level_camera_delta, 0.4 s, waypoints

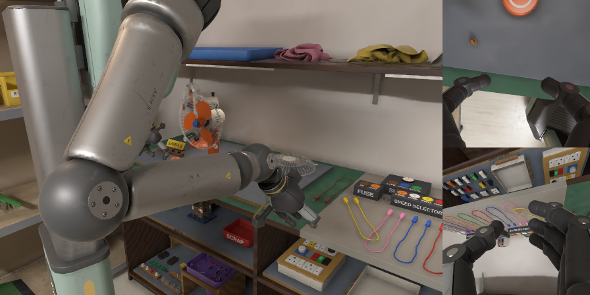R 189 422 720, 53 77 36, -56 0 83, 29, tips 0 -24 145, 23 23 147, 0 22 147, -23 23 147. L -296 520 1456, 17 96 21, 81 -2 -59, 58, tips 0 38 136, 23 -103 129, 0 -37 137, -23 -103 129. Base. Camera 1369, -1 31 95, 100 2 0

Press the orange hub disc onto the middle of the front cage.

R500500500500500500501t500500500i500500500m500500500r500500499 L532497551479439501501t500500499i500500500m500500500r500500500 B500500500
